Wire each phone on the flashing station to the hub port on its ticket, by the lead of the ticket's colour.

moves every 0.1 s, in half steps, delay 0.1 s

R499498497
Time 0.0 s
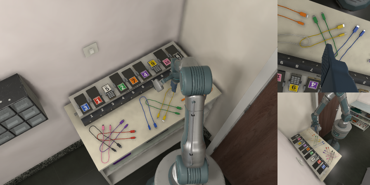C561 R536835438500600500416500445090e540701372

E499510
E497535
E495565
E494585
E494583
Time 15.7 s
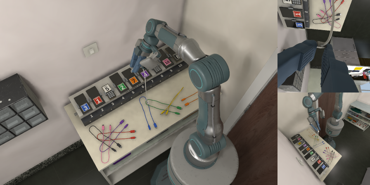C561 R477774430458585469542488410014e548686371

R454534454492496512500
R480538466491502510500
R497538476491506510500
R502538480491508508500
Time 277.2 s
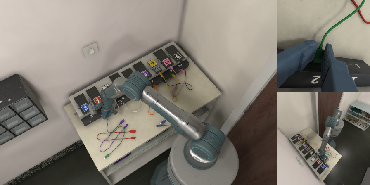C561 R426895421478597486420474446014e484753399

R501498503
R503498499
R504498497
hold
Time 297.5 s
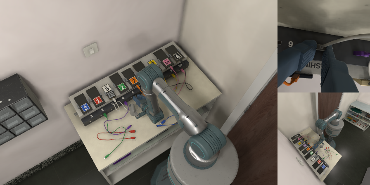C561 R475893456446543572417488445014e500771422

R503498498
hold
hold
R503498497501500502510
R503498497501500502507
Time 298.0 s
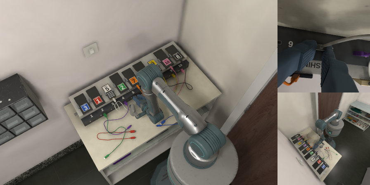C561 R475893456446542573417488445014e500771422

hold
hold
hold
R500496497
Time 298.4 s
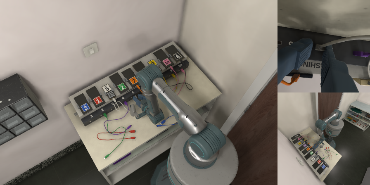C561 R475893456446542573417488445022e500772422

R504490496500502500500
R513478491500506500500
R525460483499510501500
R536440475497516500500
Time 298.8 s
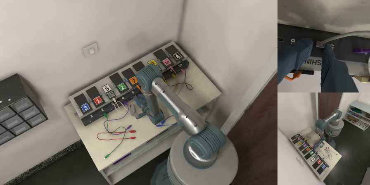C561 R477890455448542574416488448022e500770421

R545422466499524499495
R547410457499528499500
R530416442497536500500
R503434425497548500500
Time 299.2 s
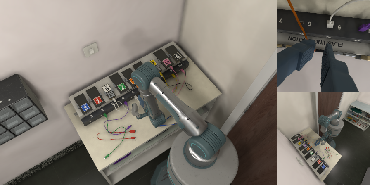C561 R486874447461544581408487462017e495756414

R470458411496556499500
R448480405496558499500
R437494403494558501500
R433500404494556501500
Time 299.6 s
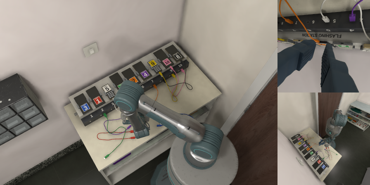C561 R479867430493546588401488499017e478743380

R432500403495554501500
R433502403494554504500
R436512407494554504500
R442530418492554504500
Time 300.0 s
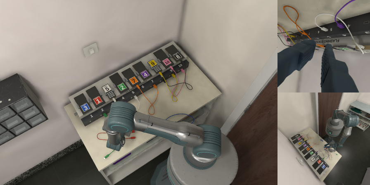C561 R466867411526549583408487537017e471742356

R460552436493546502500
R480572464496534501500
R495570487498522502500
R502554498500514502500
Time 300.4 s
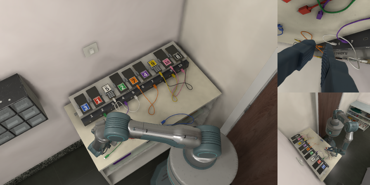C561 R458879400549551570423488563017e465755351

R502530500500508502500
hold
hold
hold
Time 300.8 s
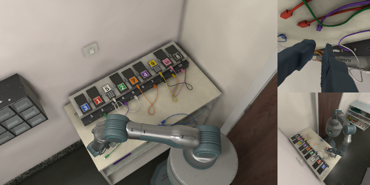C561 R458885400553552568427487567017e464764352

hold
hold
R504498501
hold
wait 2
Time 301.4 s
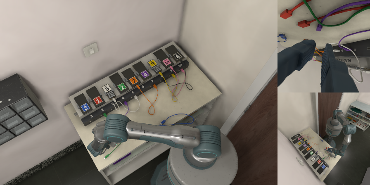C561 R458885400552552568427487567017e464764352

R511502506
R522508515500502500500
R535516527500504500500
R542520535500504500500
R548524538502504500500
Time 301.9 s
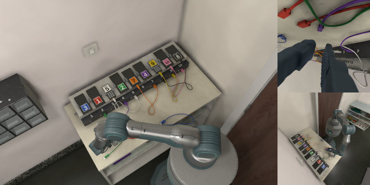C561 R462887403553552567427487568017e464765355

R544526537502504500500
R536530527
R521532517500502502500
R512530509
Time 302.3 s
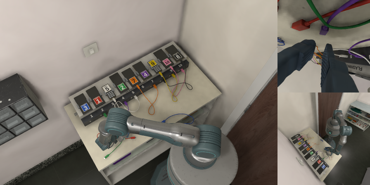C561 R470893410555551566429487569017e464769362

R502522504
R494510508
R485502513
R483500517
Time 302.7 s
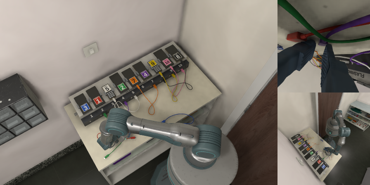C561 R471898412555552565430487570017e464773363

R483498517
R493488512
R498478504
R497466484500492500500
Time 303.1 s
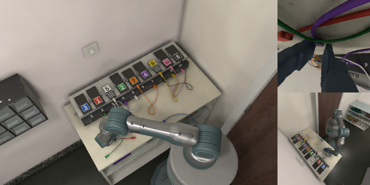C561 R468898415555552565430487570017e464774365

R490462465500486498500
R486466453502482496500
R484474450502480498500
R489484460500484498500
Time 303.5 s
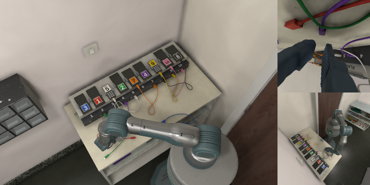C561 R465891409550551570424487564017e464767359

R492488475500490498500
R498494487
R501496496500498500500
hold
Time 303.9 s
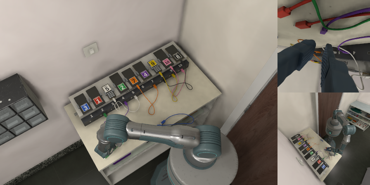C561 R463889403545550574419488557017e463765352

hold
hold
hold
hold
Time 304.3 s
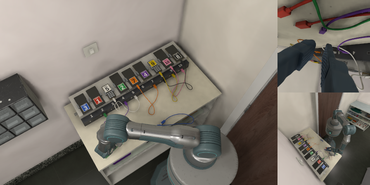C561 R463889403544550574419488557017e463765352

hold
hold
R509502506500504500500
R514508513500510500500
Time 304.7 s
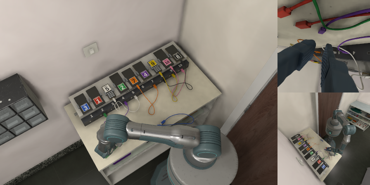C561 R463889403545550574419488557017e463765352

R522514525500516500500
R525518531500518500500
R520524527500514500500
R510528515500508500500
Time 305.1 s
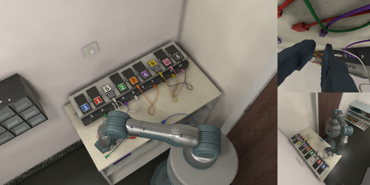C561 R467893409553550569426488566017e464769358

R504524504
R504518498
R504510498
R504512498500500502484
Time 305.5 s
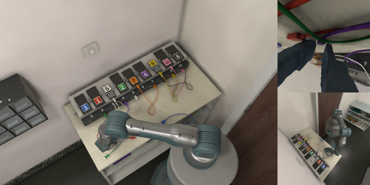C561 R468897410555550568427489567016e463774361

hold
hold
hold
hold
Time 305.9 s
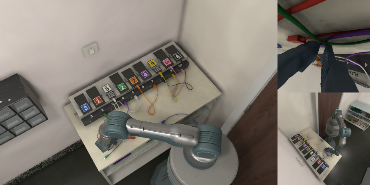C561 R468898410555550567427489567010e463775361

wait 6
R502502500
R502496500
R502486500
R502476498
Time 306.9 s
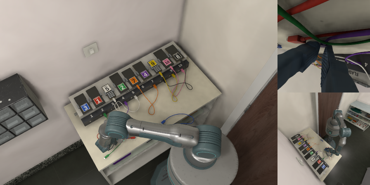C561 R468898410554550567427488567009e463775360

R504468498
R502468498
R504480500
R502490500
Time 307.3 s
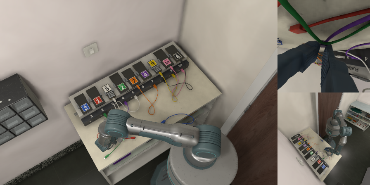C561 R468893410554550567427488567009e464769360

hold
hold
R513498509500490500500
R527498520502480500500
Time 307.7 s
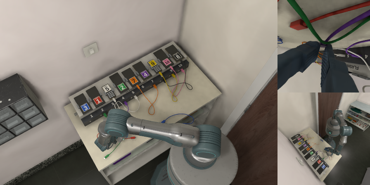C561 R468892410554550568427488567009e464769360

R539496532502470498500
R546494538502464498500
R551494540502460498500
R551496540502460498500
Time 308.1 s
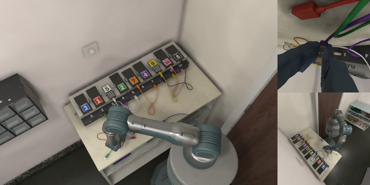C561 R476891417538549579414488549009e465766362

R550496538502460499500
R548498538503462499500
R540510529502468501500
R528524520502478501500
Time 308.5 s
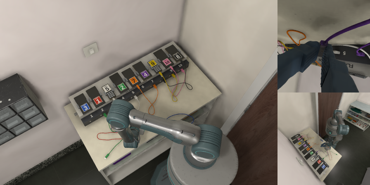C561 R486891425515548587403489523009e467765370

R513530509500488500500
R505526503500496500510
R500514500500500500507
hold
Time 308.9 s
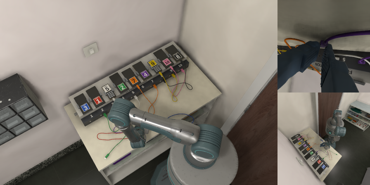C561 R488897427508547588402488516009e467772375

hold
hold
hold
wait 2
R503484499
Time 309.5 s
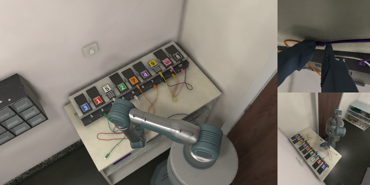C561 R488898426509548588402489516016e467773375

R503472499500502500500
R504468493500512500500
R507474488499524502500
R507480483497532501500
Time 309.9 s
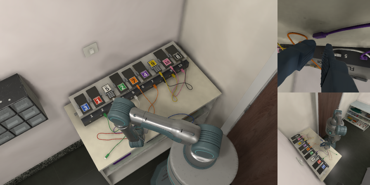C561 R488893426513548587403489521016e467768374

R507482481497534501500
R506484481497536501500
R506486481497536501500
R506486483497532503500
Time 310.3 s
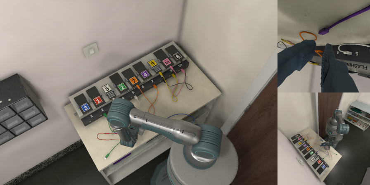C561 R489890422534549580411488544016e467763370

R505490485498524501500
R505492491499514502500
hold
hold
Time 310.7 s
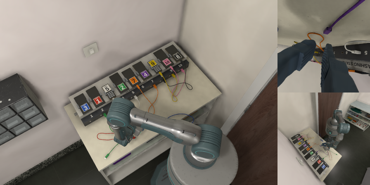C561 R489888420544551574419488557016e468760370

hold
R507502507500504500500
R509508518500508500500
R512516531500514500500
R514522535500518500500
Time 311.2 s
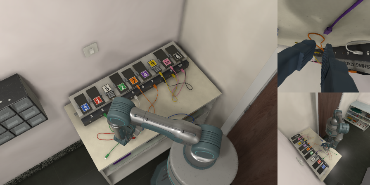C561 R490889421547551573420488559016e468761372

R512528528500514500500
R504528515
R504524504500502502500
R502518498
